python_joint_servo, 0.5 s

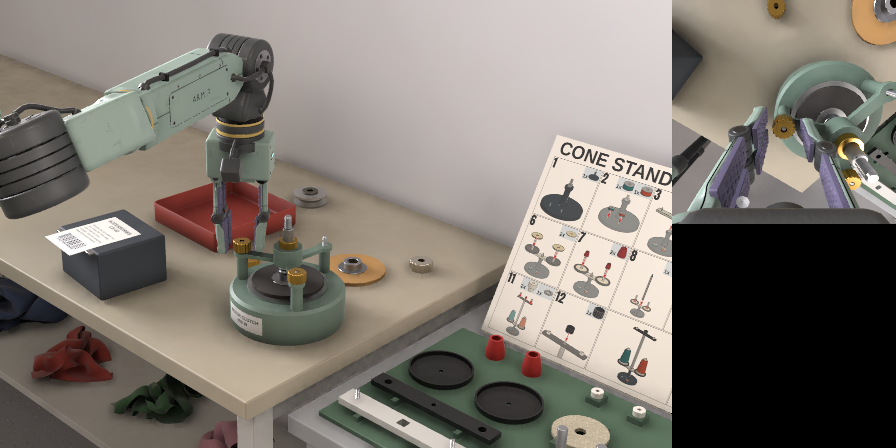R joints 110 109 -75 123 114 -91 -21, 499 -258 914, 0 0 -100, 61 -79 0, 35. Torso joints 592. Base. Camera -433 -1293 1571, 67 62 -42, 69 -73 2
arm.servo_j([1.912, 1.906, -1.310, 2.151, 1.990, -1.594, -0.368])
arm.gripper.move(0.035)
torso.move(0.592)
base.move(0.000, 0.000, 0.000)

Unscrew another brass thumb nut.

arm.servo_j([1.913, 1.909, -1.309, 2.150, 1.994, -1.594, 0.805])
torso.move(0.591)
